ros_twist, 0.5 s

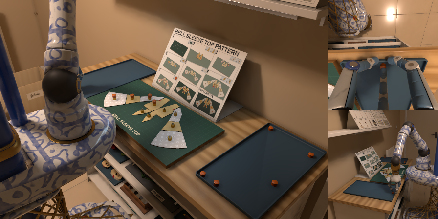R 250 408 33, 1 -1 -100, 53 85 0, 25, tips 0 -21 146, 18 10 147, -17 11 147. Base. Camera -207 -798 693, 54 63 -55, 76 -65 0

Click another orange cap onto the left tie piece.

twist: {linear: {x: 0.021, y: -0.001, z: -0.003}, angular: {x: 0.00, y: 0.00, z: 0.00}}
gripper: {position: 0.025}
thumb: {thumb_x: 0.000, thumb_y: 0.000, thumb_z: 0.000}
index: {index_x: 0.000, index_y: 0.000, index_z: 0.000}
middle: {middle_x: -0.003, middle_y: 0.000, middle_z: 0.001}
cmd_vel: {linear: {x: 0.000, y: 0.000}, angular: {z: 0.000}}
